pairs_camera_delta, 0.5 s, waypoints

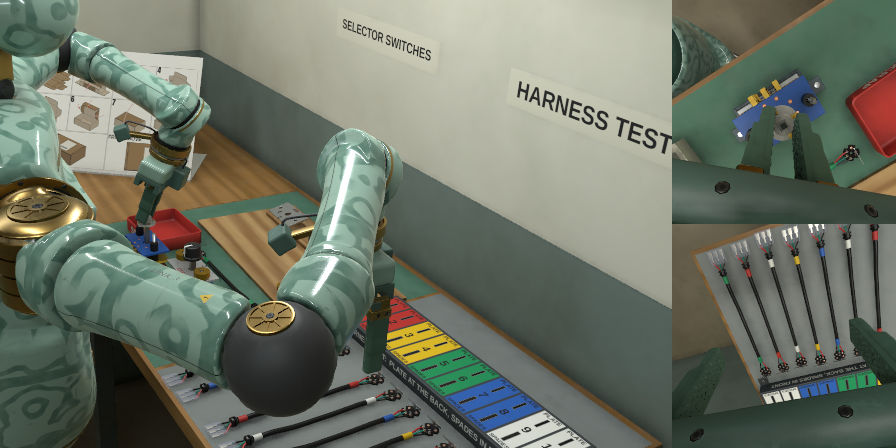R 12 131 997, -6 91 42, -48 -39 78, 110. L -339 -20 1506, -40 81 44, 22 -38 90, 17. Base. Camera 764, 6 -91 -41

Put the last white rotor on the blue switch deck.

R: position x=+0 y=+0 z=+0 | L: position x=-2 y=+33 z=+15 rotation rx=-0.1 ry=+0.3 rz=+0.3 grip=-6 | base forward=+0 left=+0 turn_left=+0.0
